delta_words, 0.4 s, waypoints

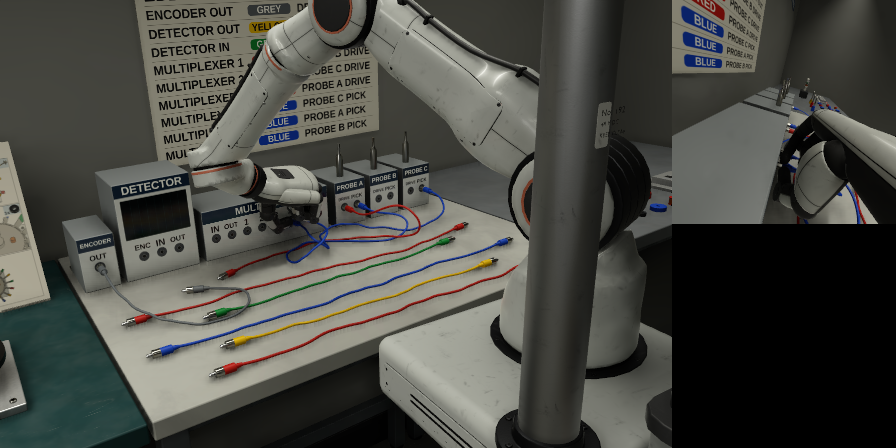R -105 440 1237, 5 89 46, 85 -28 45, 0, tips 22 50 154, 27 78 157, 9 64 89, -15 61 80, -31 60 72. Base. Camera 482, -2 34 94, 100 4 0

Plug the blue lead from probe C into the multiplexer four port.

R right 1 up 10 near 7 tipnear 1 ccw 1 open 10t500490501i498511499m500499505r500499504l500500503 B500500500
